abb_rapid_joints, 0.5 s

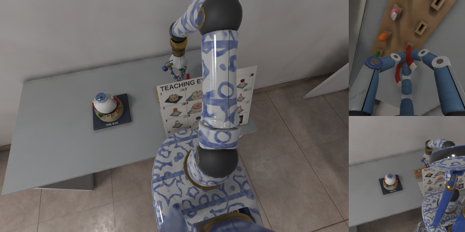R joints 14 44 14 92 -13 51 7, 540 -35 80, -11 0 -99, 99 -1 -11, 14, tips 0 -12 147, 14 8 148, -15 8 148. Torso joints 578. Base. Head -15 64. Camera 0 135 762, 42 -11 -90, -26 -97 0
MoveAbsJ [13.8,44.4,14.1,92.4,-13.2,51.2,6.5], vmax, fine, tool0;
g_MoveTo 13.9;
Set_thumb [0.0,-11.9,147.3];
Set_index [14.3,7.8,148.2];
Set_middle [-14.7,7.9,148.4];
Set_torso [578.5];
Set_base [0.0,0.0,0.0];
Set_head [-15.0,63.9];

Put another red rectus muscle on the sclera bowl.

MoveAbsJ [13.6,41.1,14.8,91.7,-12.2,55.3,6.4], vmax, fine, tool0;
g_MoveTo 9.8;
Set_thumb [0.0,-8.4,146.3];
Set_index [13.0,7.7,147.6];
Set_middle [-12.9,7.4,148.0];
Set_base [-0.2,0.0,0.0];
Set_head [-14.9,63.9];
